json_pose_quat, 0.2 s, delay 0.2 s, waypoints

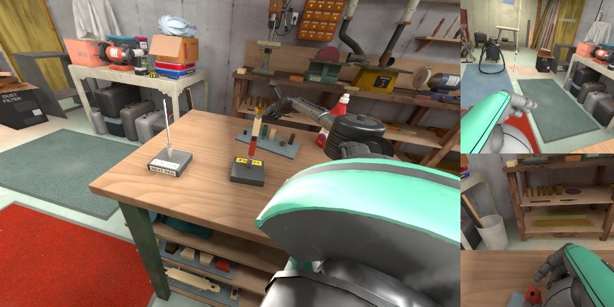R 469 -824 998, 63 13 -76, 19 -98 -1, 17, tips 15 24 124, 15 69 126, 7 44 74, -10 40 66, -21 39 60. L 448 54 1235, 38 -65 -66, -91 -38 -15, 96, tips 15 12 123, 21 -106 124, 4 -106 125, -13 -107 122, -28 -104 102. Base. Head -52 30. Camera 109 -72 1320, 47 -68 -56, -78 -62 9
{"right": {"position": [0.469, -0.824, 0.998], "rotation": [0.038, -0.935, -0.087, -0.341], "gripper": 0.017, "thumb": [0.015, 0.024, 0.124], "index": [0.015, 0.069, 0.126], "middle": [0.007, 0.044, 0.074], "ring": [-0.010, 0.040, 0.066], "little": [-0.021, 0.039, 0.060]}, "left": {"position": [0.448, 0.054, 1.235], "rotation": [0.169, 0.740, -0.531, 0.377], "gripper": 0.096, "thumb": [0.015, 0.012, 0.123], "index": [0.021, -0.106, 0.124], "middle": [0.004, -0.106, 0.125], "ring": [-0.013, -0.107, 0.122], "little": [-0.028, -0.104, 0.102]}, "base": [0.000, 0.000, 0.000], "head": [-0.908, 0.522]}

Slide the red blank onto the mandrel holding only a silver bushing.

{"right": {"position": [0.470, -0.825, 0.975], "rotation": [0.039, -0.934, -0.089, -0.345], "gripper": 0.016, "thumb": [0.016, 0.025, 0.124]}, "head": [-0.907, 0.522]}
